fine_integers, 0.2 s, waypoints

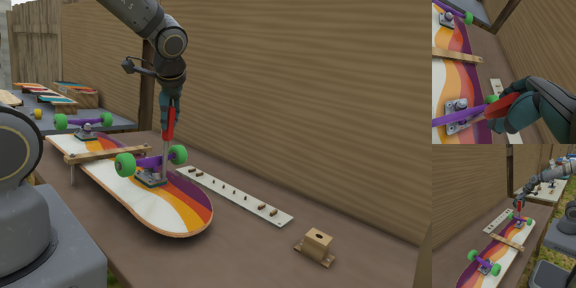R 408 101 236, -1 0 -100, 80 60 -1, 39, tips 13 14 105, 18 65 106, 3 65 106. Base. Camera 33 -398 377, 72 64 -28, 68 -72 14
40790,10107,23554,-14000,-27996,129,3899,1279,1358,10486,1830,6527,10585,349,6507,10557,0,0,0

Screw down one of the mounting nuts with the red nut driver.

40825,10013,23584,-4922,-31040,14,3899,1293,1332,10487,1825,6502,10583,351,6514,10553,0,16,0
